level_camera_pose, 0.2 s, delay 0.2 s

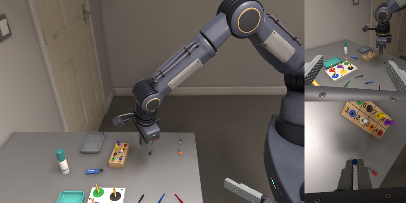R -55 569 660, -11 96 25, -46 -27 84, 7. L 99 418 309, -72 7 69, 70 12 71, 110. Camera 647, -2 53 85, 100 4 0
R486642415489596525454473584007 L525605327428507569570512571110

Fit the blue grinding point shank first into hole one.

R478641412472595516475477594000
